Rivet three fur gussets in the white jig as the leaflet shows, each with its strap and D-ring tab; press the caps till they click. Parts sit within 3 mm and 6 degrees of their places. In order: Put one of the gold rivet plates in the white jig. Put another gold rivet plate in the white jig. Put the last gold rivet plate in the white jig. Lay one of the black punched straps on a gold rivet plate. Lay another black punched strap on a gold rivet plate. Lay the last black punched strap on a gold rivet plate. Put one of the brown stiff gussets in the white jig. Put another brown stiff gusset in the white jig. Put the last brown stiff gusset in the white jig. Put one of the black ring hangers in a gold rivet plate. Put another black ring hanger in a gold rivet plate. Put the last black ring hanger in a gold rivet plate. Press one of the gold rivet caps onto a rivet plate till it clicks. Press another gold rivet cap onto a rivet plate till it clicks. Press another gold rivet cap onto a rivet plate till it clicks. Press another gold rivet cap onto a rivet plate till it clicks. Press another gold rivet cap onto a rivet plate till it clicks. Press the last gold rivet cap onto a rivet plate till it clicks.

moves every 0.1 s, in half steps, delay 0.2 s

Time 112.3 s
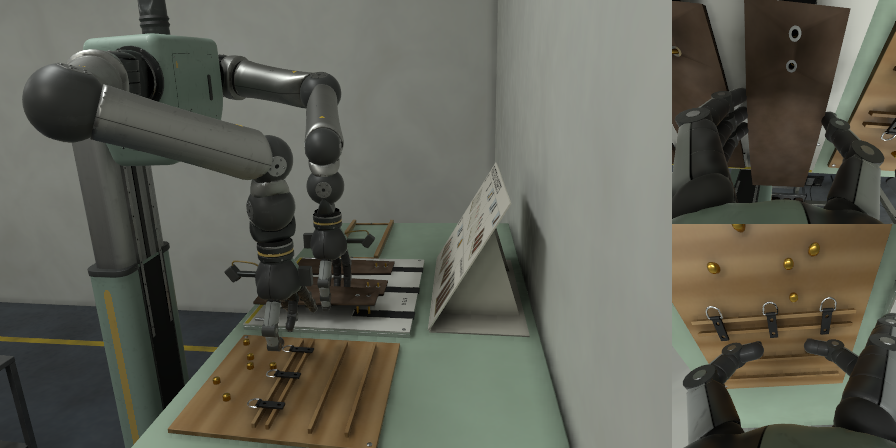C516 R472605455501600501521499598043t500469629i523601631m500529631r477602629e413501425 L490612511500600501478500402085t500554645i523453647m500452647r477450647e488510579

Lr500505500
Li500503500
L498498501
Lt500490500i500504500m500506500r500506500
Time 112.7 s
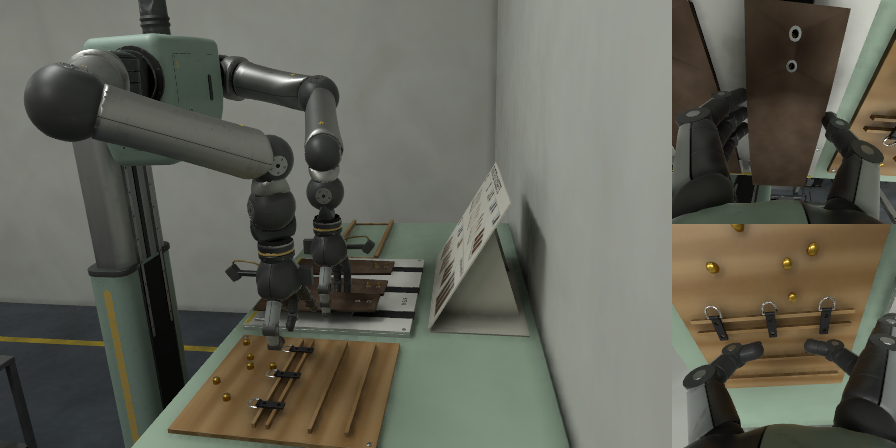C516 R473605455501600500521499598043t500469629i523601631m500529631r477602629e413501425 L491613511500600500478500402085t500554645i523453647m500452647r477450647e487511579

L496502505500502503500
L498504507
L499504506
L498506504
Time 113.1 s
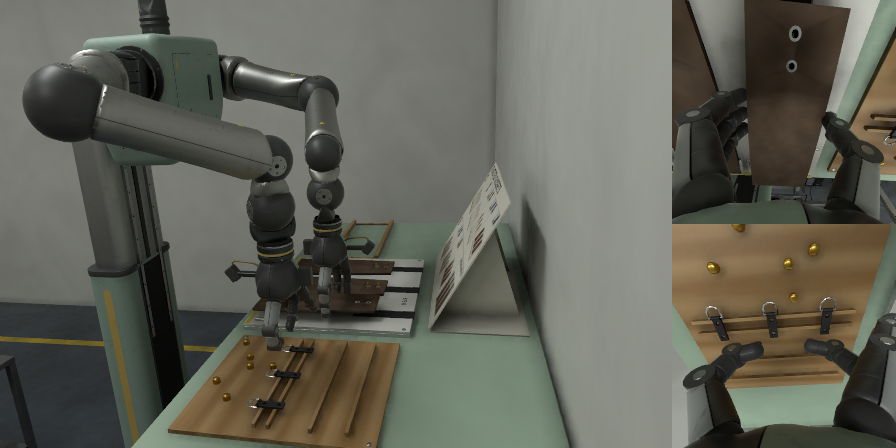C516 R473605455501600501521499598043t500469629i523601631m500529631r477602629e413501425 L490614511499600500478500403085t500554645i523453647m500452647r477450647e487511579

L497508502
L497510502
L497510502
L498508504
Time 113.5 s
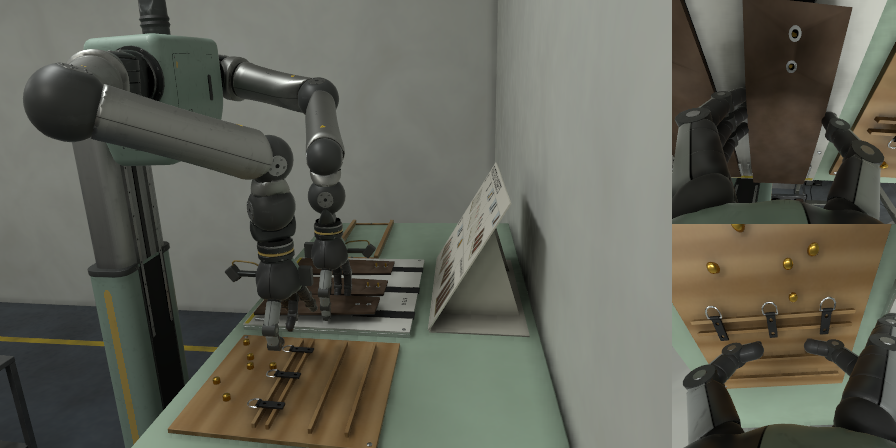C516 R473605455501600501521499598043t500469629i523601631m500529631r477602629e413501425 L490615512499600500478500403085t500554645i523453647m500452647r477450647e487512579

hold
Lt500491500i500503500m500505500r500505500
Lt500492500
hold
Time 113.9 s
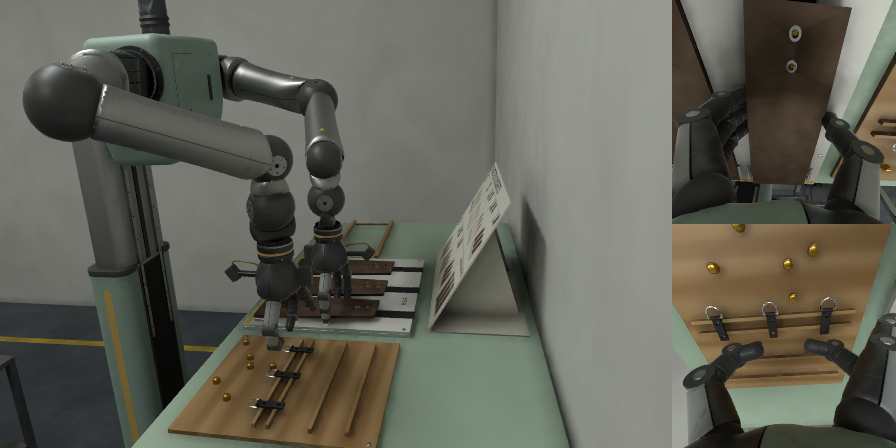C516 R473605455501600501521499598043t500469629i523601631m500529631r477602629e413501425 L490617512499600500478500403085t500554645i523453646m500452647r477450647e486513578

Rt500505500i500502498m500496500 Lt500496500i500501500m500502500r500502500
Rt500506500m500495500 Lt500499500i500500501m500500501r500500501
Rm500495500 Lt500500501i500499500m500499500r500499500
Rt500504500m500495500 Lt500500501
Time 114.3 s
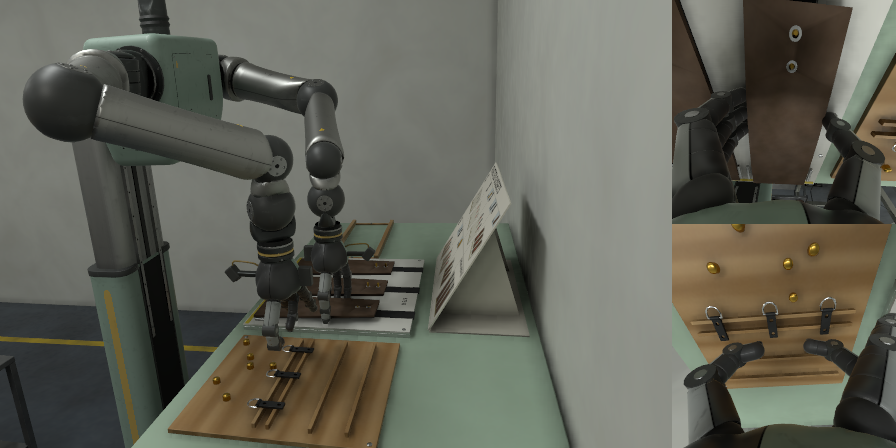C516 R473605455501600501521499598039t500471629i523601631m500527631r477602629e413501425 L490617512499600500478500403086t500555645i523453646m500451647r477450647e486513578

Rm500495500 Lt500501500i500499500m500499500r500499500
Rt500502500 Li500498500m500499500r500499500
Rt500503500 Lt500504500i500494500m500494500r500495500
Rt500500499i500502498m500498499 Lt500506500i500488500m500490500r500492500
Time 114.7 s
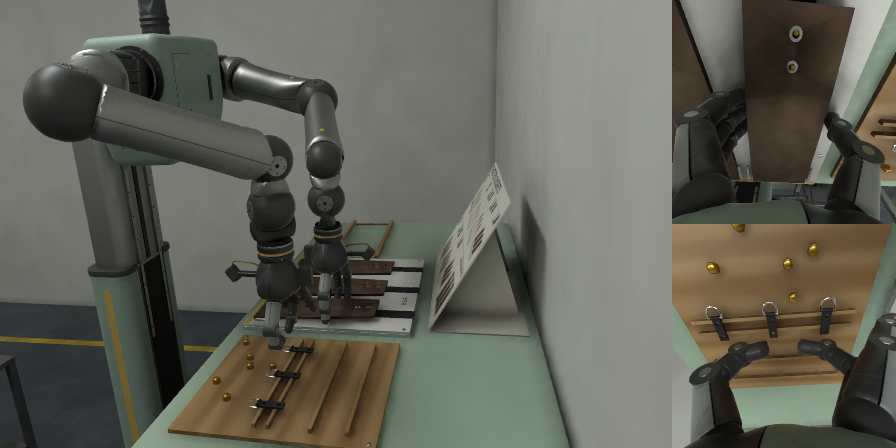C516 R473605455501600501521499598029t500475629i523600631m500521631r477602629e413501425 L490617512499600500478500403090t500557645i523451646m500450647r477448647e486513578

Rt500502498i500501499m500495498r500498501 Lt500507500i500485500m500487500r500492500
Rt500502500i500502498m500500499r500500499 Lt500503500i500487500m500489499r500496500
Rt500501499m500498499r500500499 Li500492499
Rt500501500i500504496m500502501r500502499 Lt500499500m500501500
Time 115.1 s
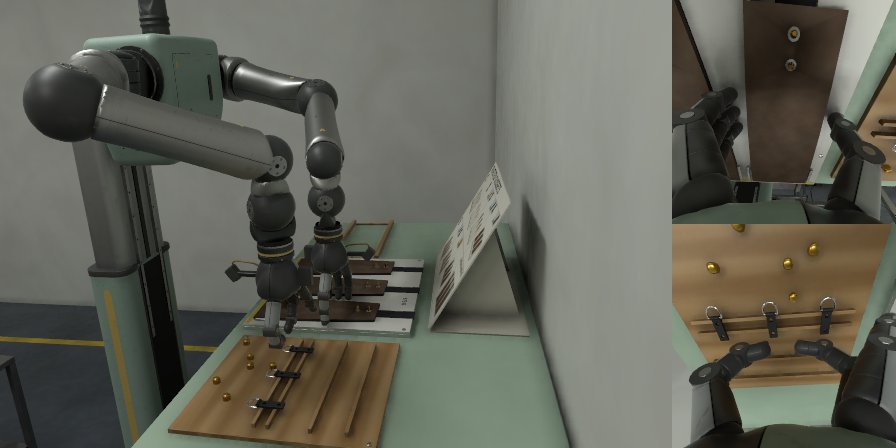C516 R473605455501600501521499598024t500477628i523600632m500518630r477601631e413501425 L490617512499600500478500403107t500563645i523438647m500439647r477440647e486513578

R500500507t500501500m500502501r500501500 L498492501i500503500m500504500
R502504516 L498478501i500505500r500499499
R509508533i500503498 L499464513i500505501
R516516553 L505456534
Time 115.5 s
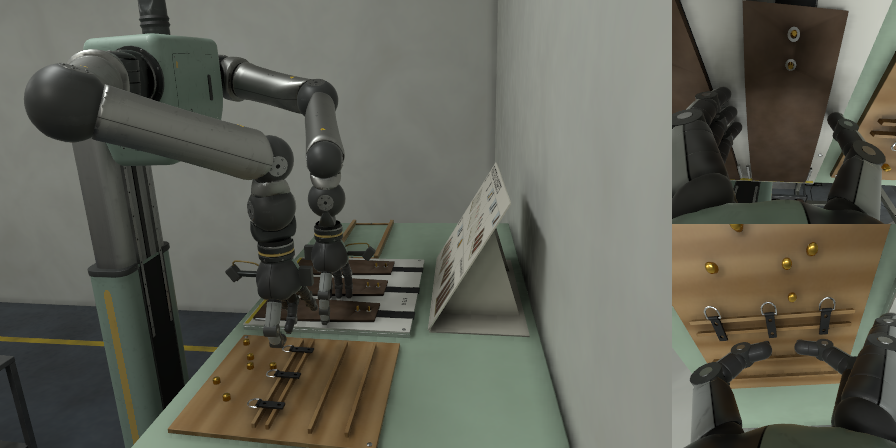C516 R473605456501600501521499598024t500478629i523600632m500519630r477603629e413501425 L490616512499600500478500403106t500562645i523435646m500438646r477440647e487513578

R519524563 L512458558
R517530564 L517470581i500501500
R514530549e544516520 L518478596
R505528524 L518480603
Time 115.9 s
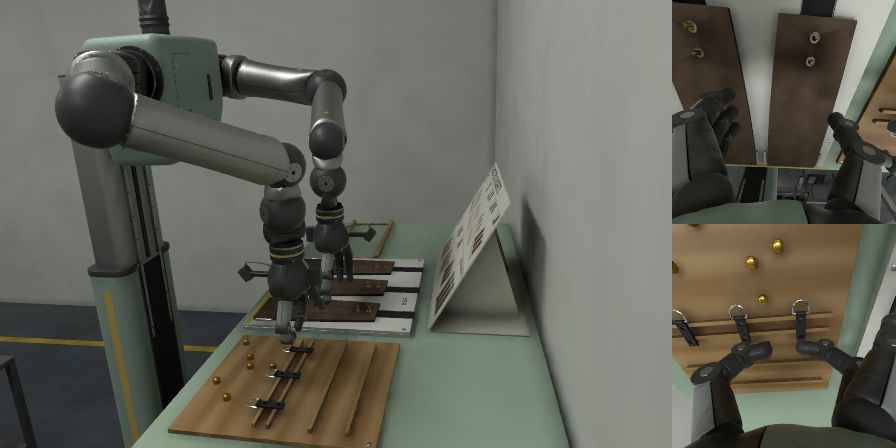C516 R476610467501600501521499598024t500478629i523602630m500520630r477602630e421504428 L492608520499600500478499403105t500562645i523439647m500439646r477439646e492508586

R499518506 L519480605
L518480606
L519480605e516476600
L522480608500498500500e510474602
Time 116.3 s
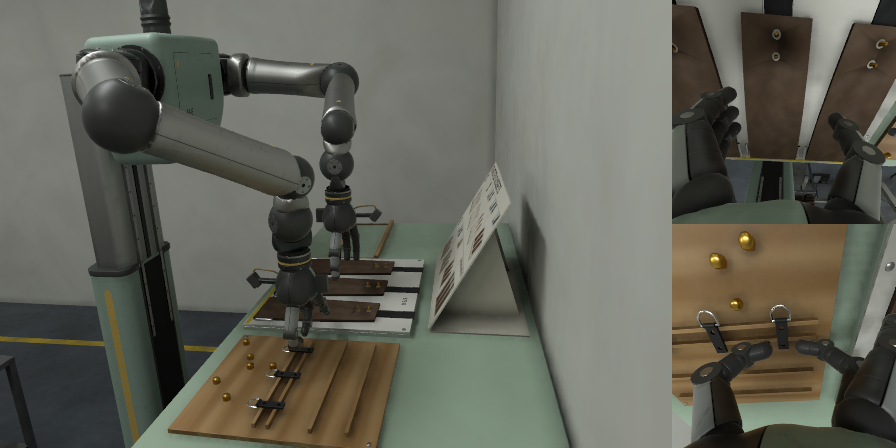C516 R478615471501600501521499598024t500478629i523602629m500520630r477602630e427507431 L497604542499600499478499403105t500562645i523440647m500439646r477439646e500504607

L521482606
L522482605
L521482603
L521482606
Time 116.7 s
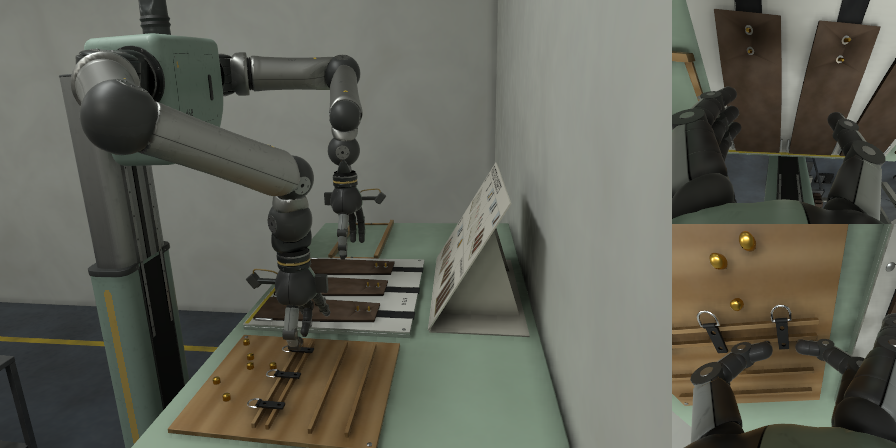C516 R478615471501600501521499598024t500478629i523602629m500520630r477602630e426507431 L502600565500600499478499402105t500562645i523440647m500439646r477439646e502499630

L521482606
L521480606500500500500
L521480603
L521482606e460480584
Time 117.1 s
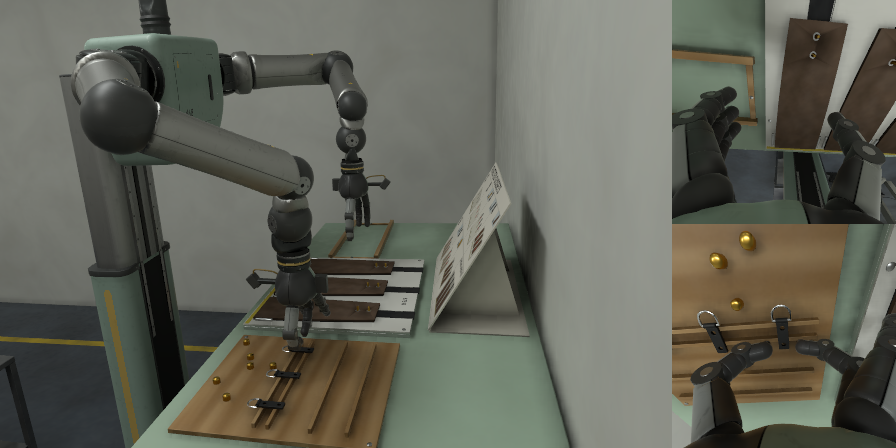C516 R478615471501600501521499598024t500478629i523602629m500520630r477602630e426507431 L507596588499600499478499402105t500562645i523440647m500439646r477439646e498495652

L521482606e456480579
L519480605
L519480605
L522480605500500497500
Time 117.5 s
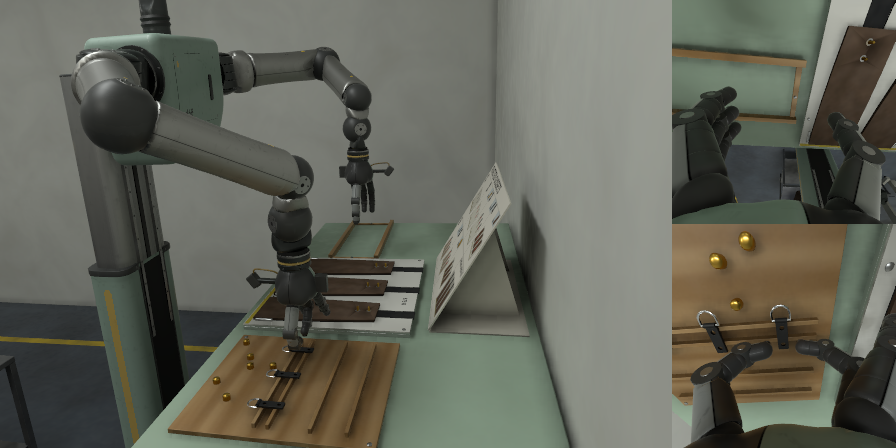C516 R478615471501600501521499598024t500478629i523602629m500520630r477602630e426507431 L511592610500600499478499402105t500562645i523440647m500439646r477439646e489491672

L520482599
L518484589
L514486574
L509490553
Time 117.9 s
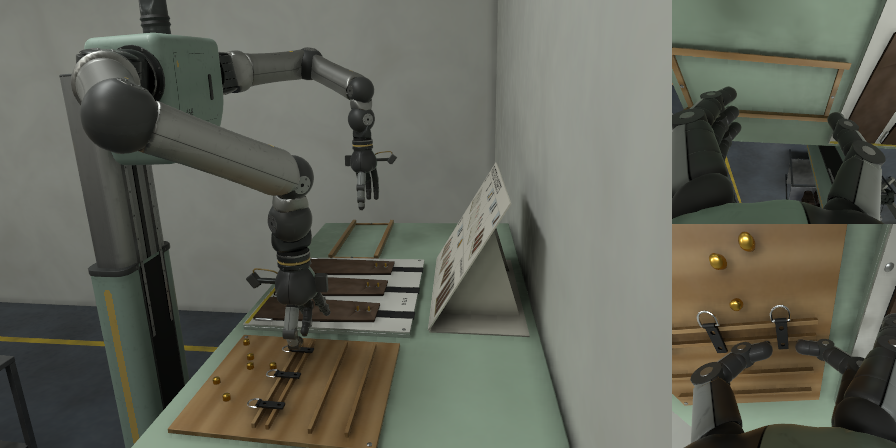C516 R478615471501600501521499598024t500478629i523602629m500520630r477602630e426507431 L516588632501600499478499402105t500562645i523440647m500439646r477439646e476490687

L506494532
L502496513500500500500
hold
hold
